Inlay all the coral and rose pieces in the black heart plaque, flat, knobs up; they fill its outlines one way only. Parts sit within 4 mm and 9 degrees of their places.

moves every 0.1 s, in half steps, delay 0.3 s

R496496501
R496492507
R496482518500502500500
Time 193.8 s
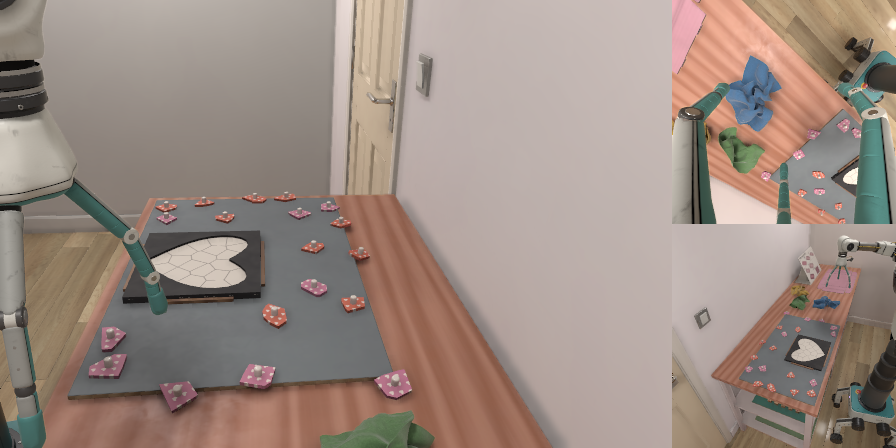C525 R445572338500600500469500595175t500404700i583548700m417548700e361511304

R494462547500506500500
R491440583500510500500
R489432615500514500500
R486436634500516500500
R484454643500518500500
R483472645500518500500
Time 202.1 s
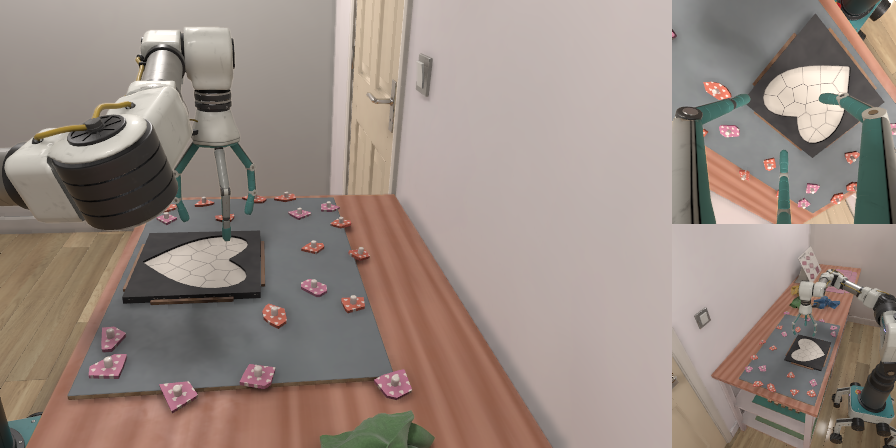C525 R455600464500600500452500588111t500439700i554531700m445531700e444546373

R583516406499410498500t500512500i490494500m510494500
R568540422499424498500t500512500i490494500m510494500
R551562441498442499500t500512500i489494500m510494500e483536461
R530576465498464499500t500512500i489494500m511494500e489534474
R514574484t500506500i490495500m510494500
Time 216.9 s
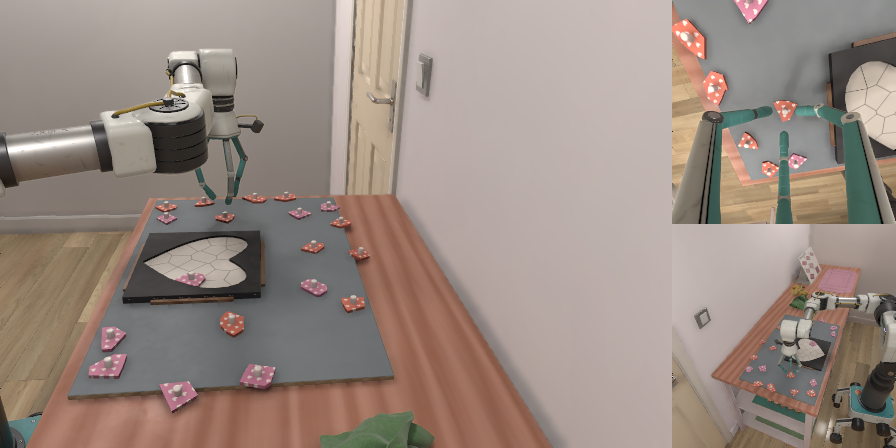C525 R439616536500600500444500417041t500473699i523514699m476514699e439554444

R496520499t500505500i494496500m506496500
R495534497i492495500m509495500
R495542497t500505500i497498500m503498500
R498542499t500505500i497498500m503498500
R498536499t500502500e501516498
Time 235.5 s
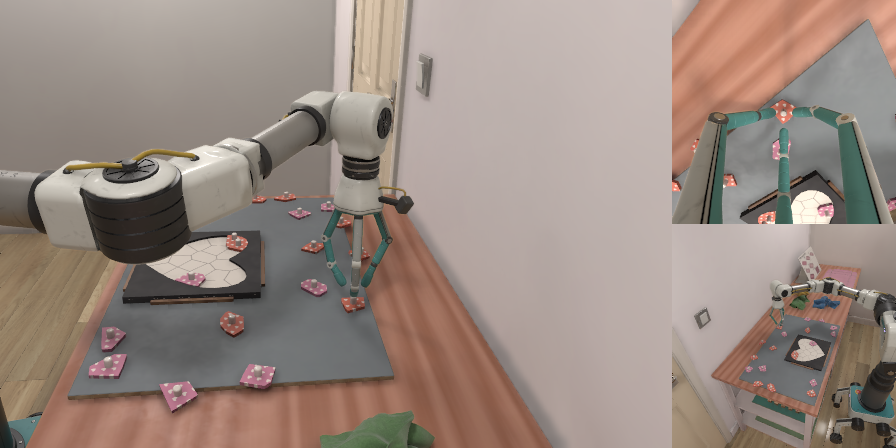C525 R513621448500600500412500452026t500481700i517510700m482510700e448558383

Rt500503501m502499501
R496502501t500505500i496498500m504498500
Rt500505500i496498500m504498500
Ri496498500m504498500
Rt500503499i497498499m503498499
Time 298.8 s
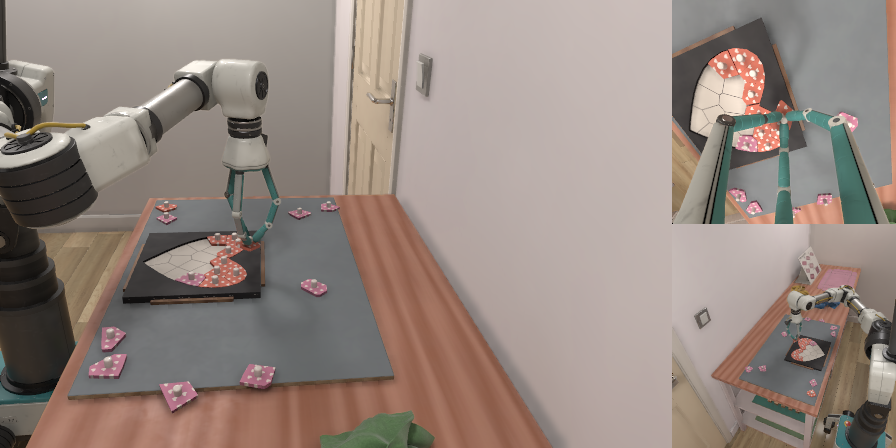C525 R462613477501600500574499433007t500490698i508505699m491505699e412557401

hold
hold
B499500500
B490500500
B475498500
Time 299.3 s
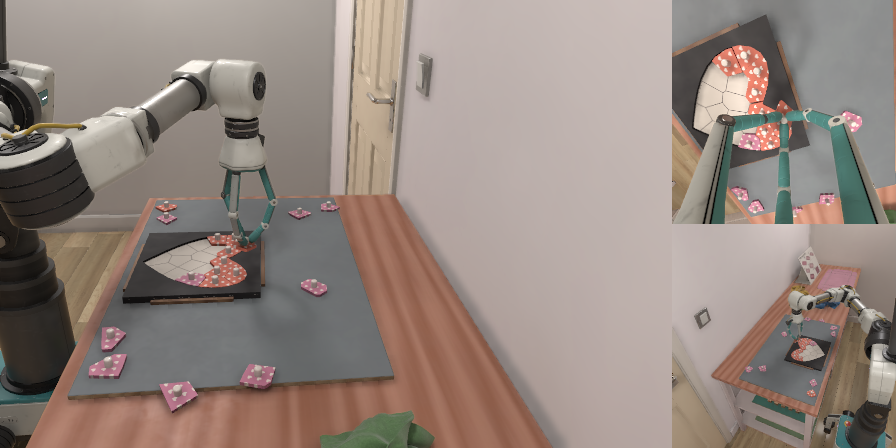C525 R461613476500600500574500433007t500490698i508505699m491505699e412557401

B461497500
B455496500
B458496500
B469497500
B485499500
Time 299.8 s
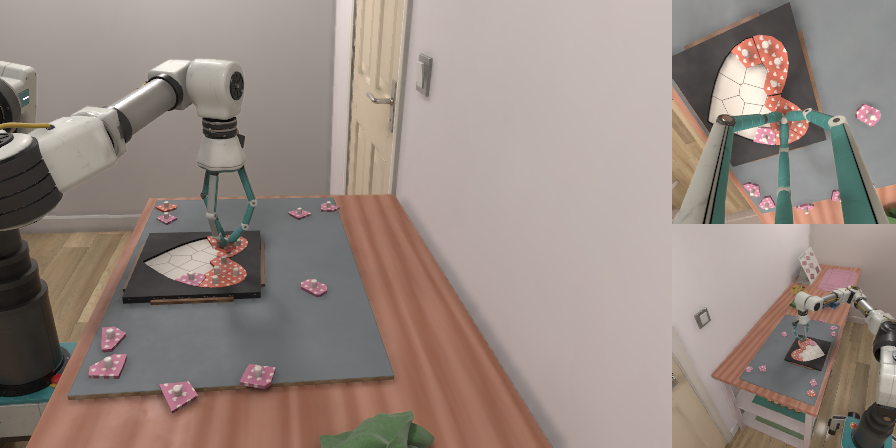C525 R447613473500600500574500433007t500490698i508505699m491505699e397557398

hold
hold
hold
hold
hold
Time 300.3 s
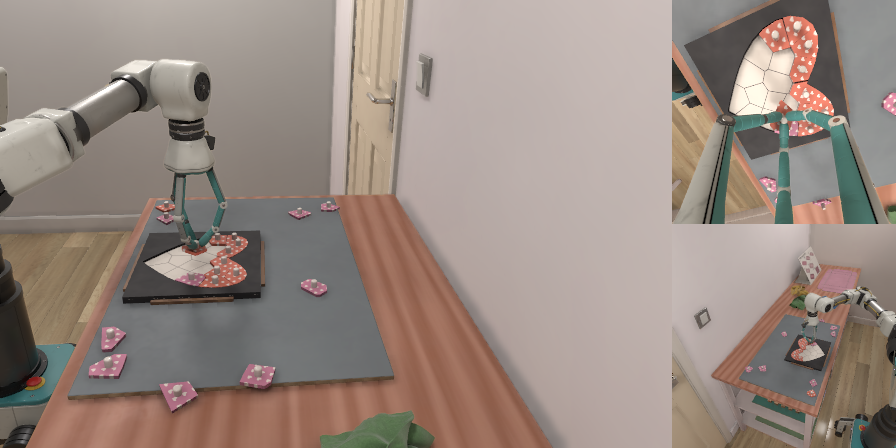C525 R439613471499600500574500433007t500490698i508505699m491505699e390557396

hold
R498500501499500498500
R498502501501500496500
R498510501504500491500
R498516499505500488500
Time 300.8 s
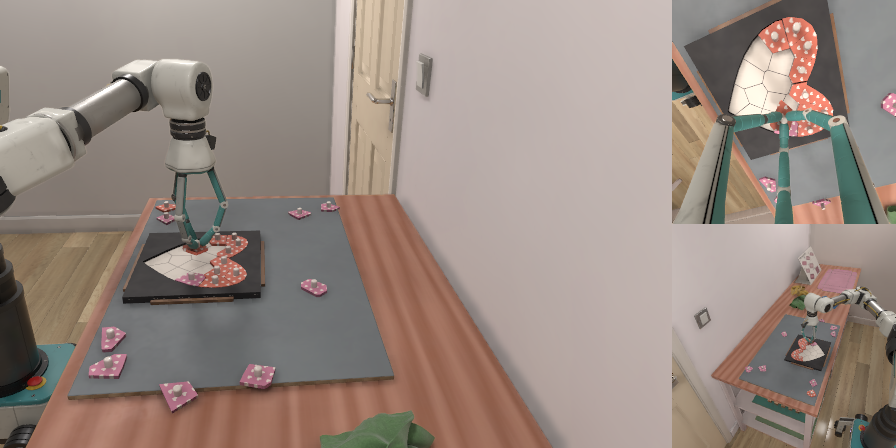C525 R439613471500600500574500433007t500490698i508505699m491505699e390557396

R498524499505500486500
R498528501505500488500
R498530501
R498528501
R499520502
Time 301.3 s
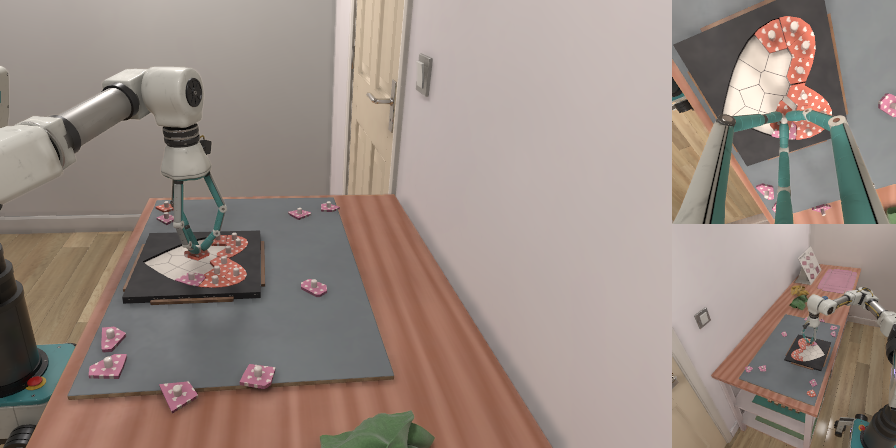C525 R440617471507600503574497433007t500490698i508505699m491505699e386559393

R499512502
hold
hold
hold
hold
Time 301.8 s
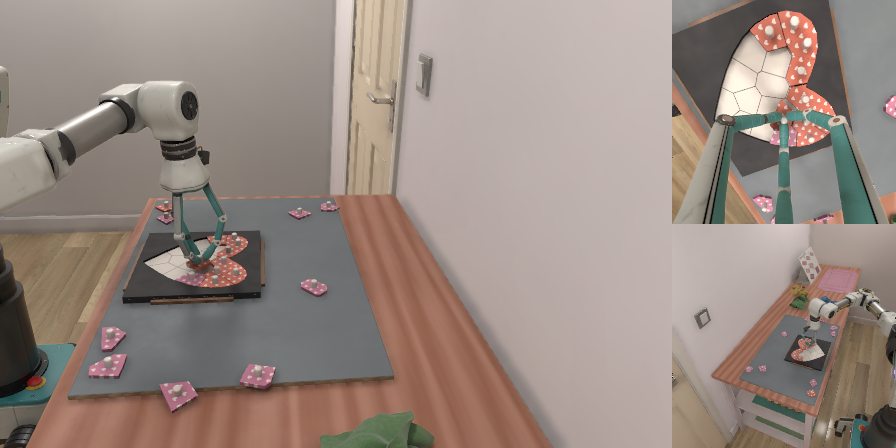C525 R440621471508600504574496433007t500490698i508505699m491505699e385561392

R497502503501502489500
R497504503501504481500
R495504503502504483500
hold
hold
hold
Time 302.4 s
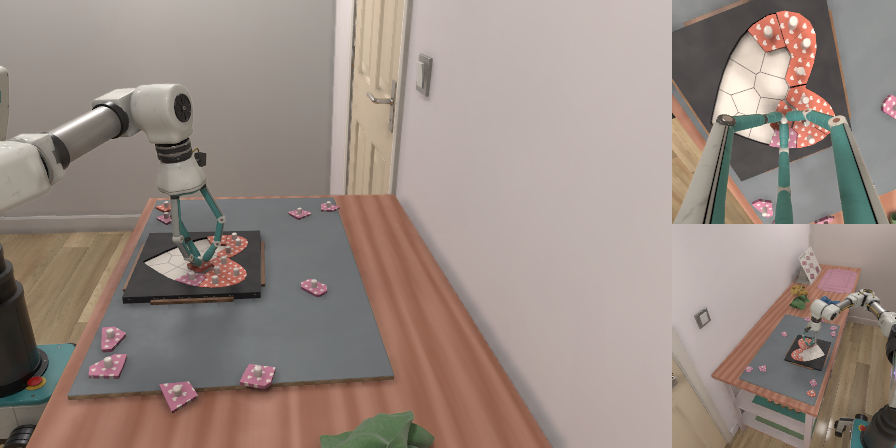C525 R440622471515599504573492432007t500490698i508505699m491505699e383562390

hold
R497498503499500498500
R497500503
R497504503499502498500
R498506501
R502506499499500498500
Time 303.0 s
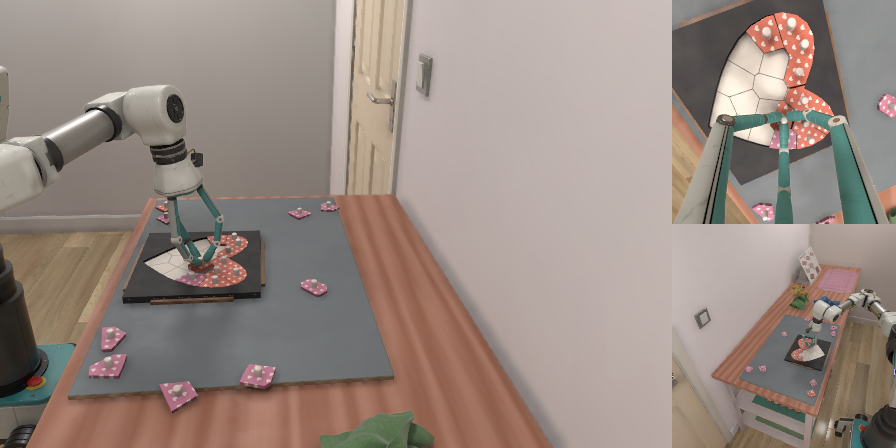C525 R440622472517598505572491432007t500490698i508505699m491505699e382562390

R505504497i488495495m512491494
R507504496
R505502497
hold
Rm513493495
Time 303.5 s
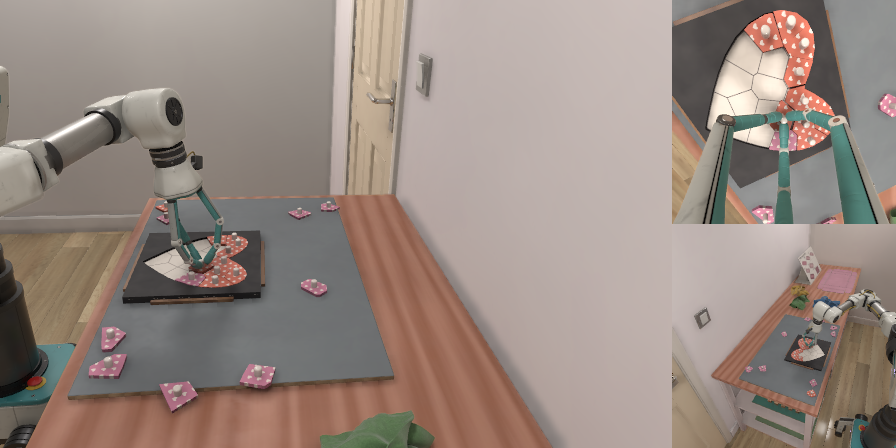C525 R441624471518598504572490431007t500490698i508505699m491505698e382563389

hold
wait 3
R501500502
hold
hold
hold
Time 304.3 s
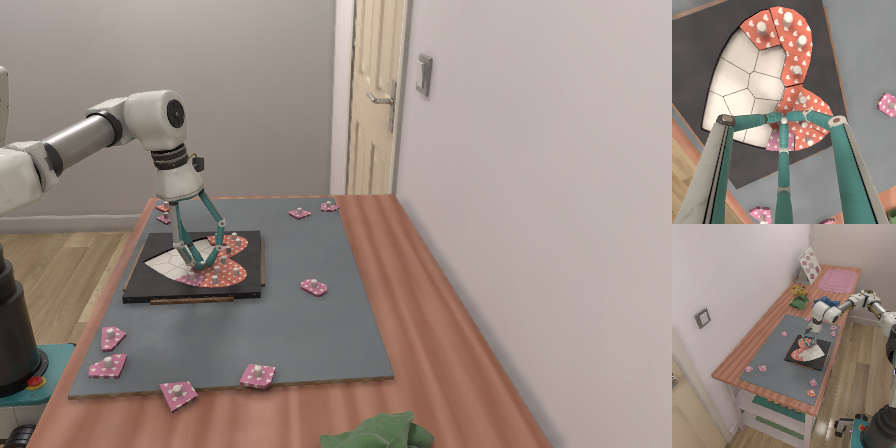C525 R441624471518598504572490432007t500490698i508505698m491505698e382563389

Rt500504498i494497498m507496497
R498502501t500501500i500500501m500500501
Rt500499500i501501500m499500500
Rt500498500i501501500m498501500
R499500502t500498500i502501499m498501500
R499496502t500497500m497502500
R499490502t500497501i502501500
R498480501t500496500i502501500m496502500
R499464498t500490501i508505501m492504501
R503450489t500488501i512507501m490506501
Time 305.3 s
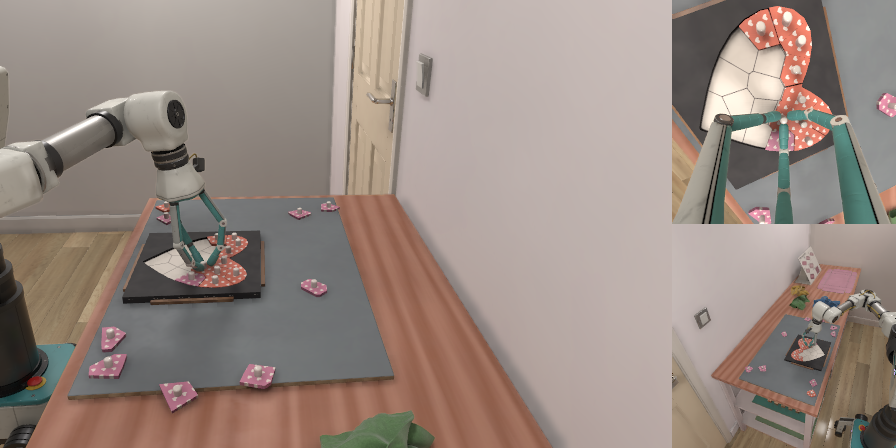C525 R442624471518598504572490432013t500487698i511506698m488507698e382563389

R516450465499500502500
R531456436499500504500
R546472409498500509500t500498500e475486482
R556484390498500509500e470490479
R561492380498500509500e475494484
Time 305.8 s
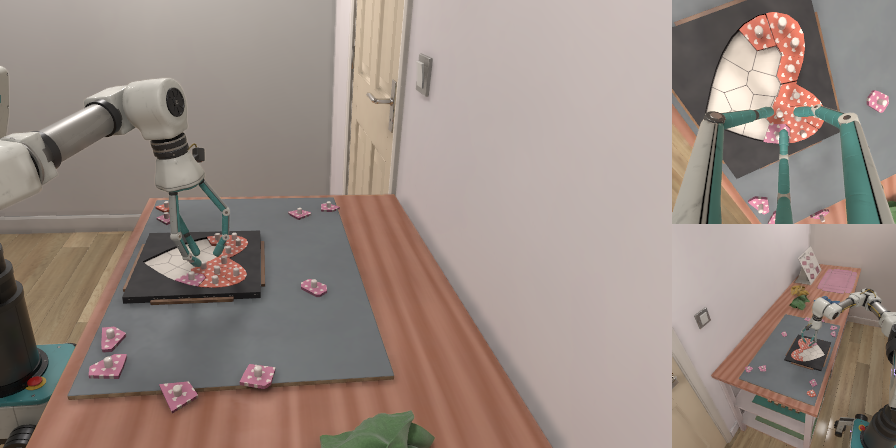C525 R443617468518598504572490432040t500474699i523513700m477513699e380560388

R561494378498500509500e480498487
R562496376498500507500e490498494
R562496376496500507500
R562496374496500507500
R562498376496500509500
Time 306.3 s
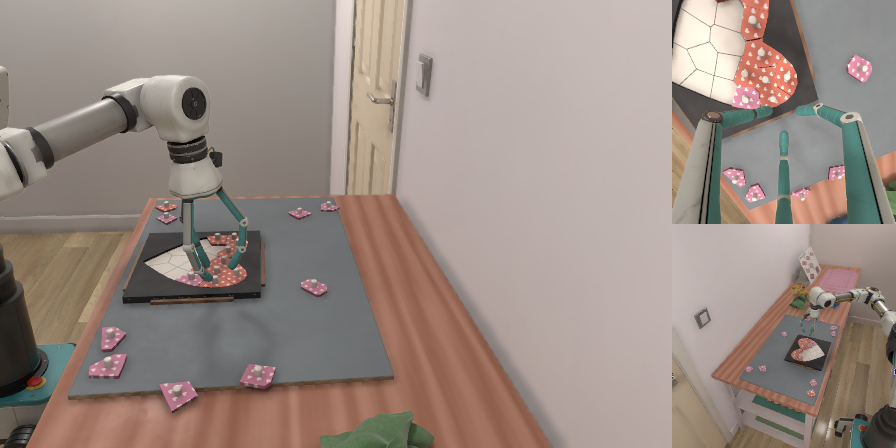C525 R455615445512599504573494432042t500472699i523514700m477513699e376559385

R562498376496502509500
R562498376496502507500
R559496379496500507500
R555496386496500507500e542494532
R546498407e544492532
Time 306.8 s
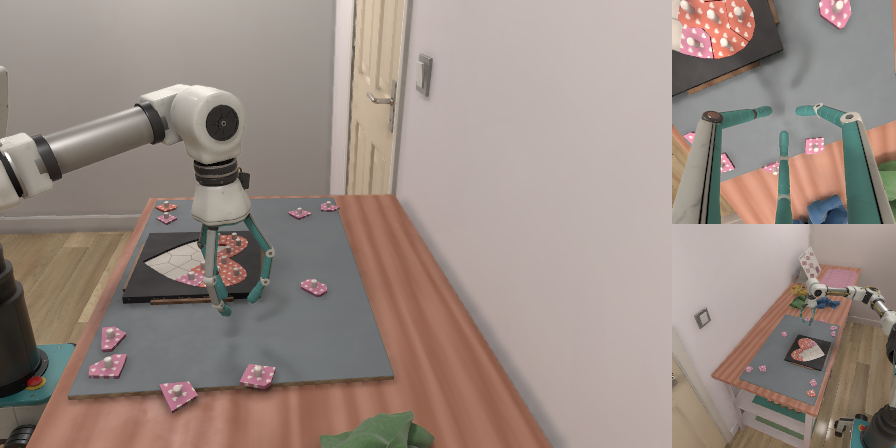C525 R468615420505600502573498431042t500472699i523514700m477513699e379559388

R533500431497500503500e536494528
R518502460e521498517
hold
hold
hold
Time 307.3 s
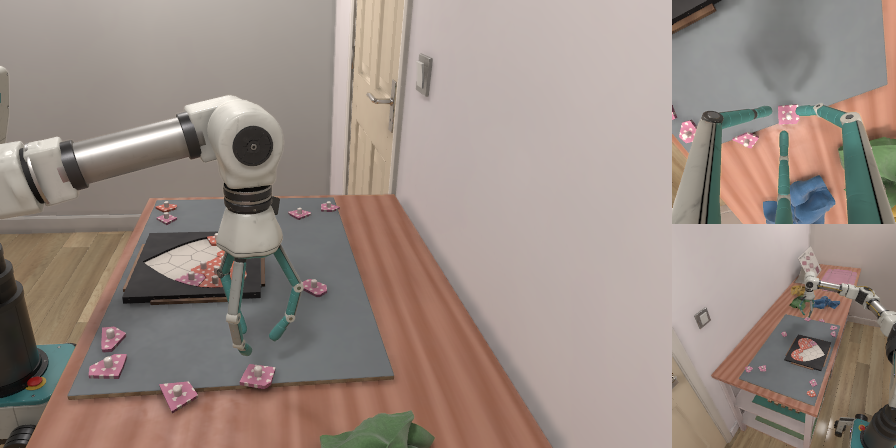C525 R477615400500600501573500431042t500472699i523514700m477513699e386558393

R498498501
hold
hold
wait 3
R497496503
hold
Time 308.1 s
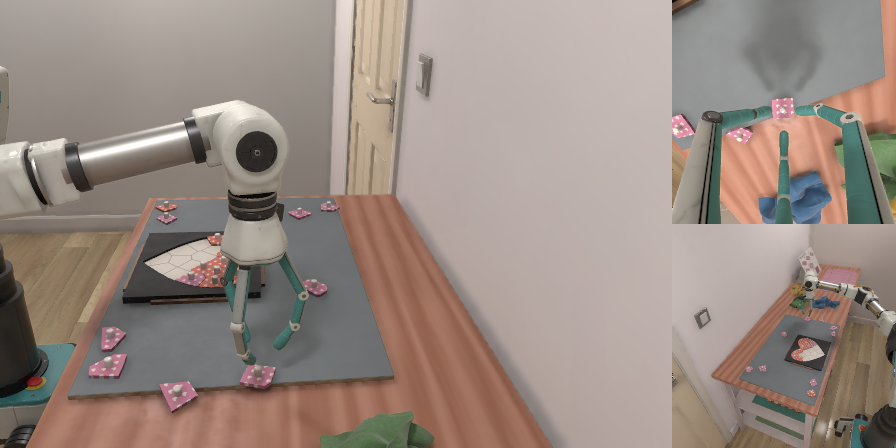C525 R478616399501600500573499432042t500472699i523514700m477513699e386558393

hold
R495506503t500506500i496497500m504497500
R495518503t500510500m508495500
R495532503t500505500i496497500m504498500
R497540503t500504500i496498500m504498500
R497540503t500501500i499500500m501500500
R497536503t500505498i495497498m506497498
R497526503t500502500i498499500m501499500
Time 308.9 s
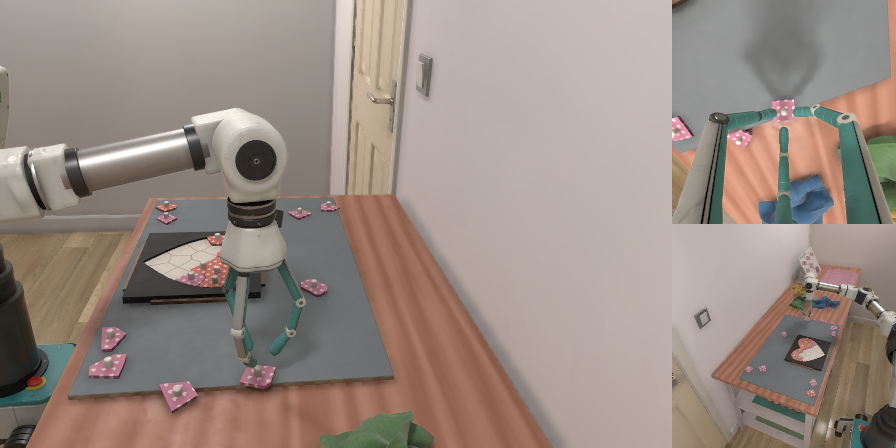C525 R478620399501600500573499432028t500480699i518510700m483510699e385559392

R497516503t500504501i497498501m503498501
Rt500502501i498499501m502499501
Rt500505500i496498500m504498500
Rt500506500i495497500m504497500
Ri495497500m504498500
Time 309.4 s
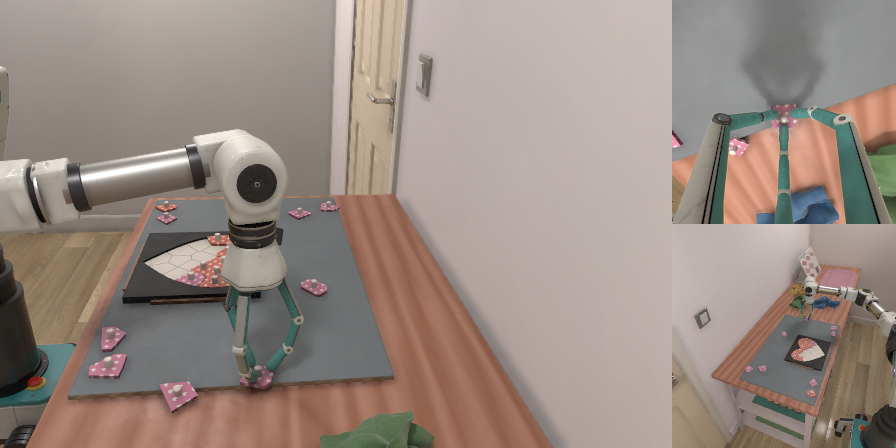C525 R478626399501600500573499432018t500486700i514508700m487507700e385561392

Ri496497500m503498500
Rt500503498i496498498m505497498
R498496501t500508497i491495496m510494496
R498490501t500508497
R497478503i491495496m510494496
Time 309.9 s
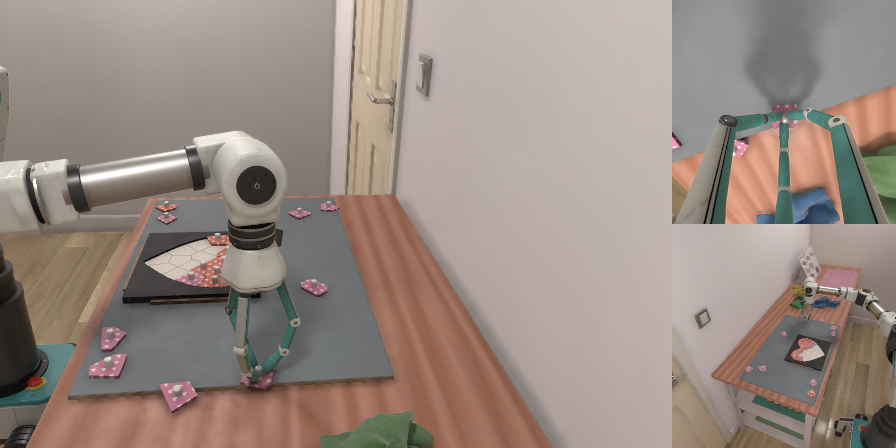C525 R478626399501600500573499432009t500490700i510506700m490506700e385561392

R492456510500496500500i490495496m510494495
R483440523501490502500t500507497
R465438547501478502500m511493495
R445448575500466500500i490494496
R430466595500456500500e464492474
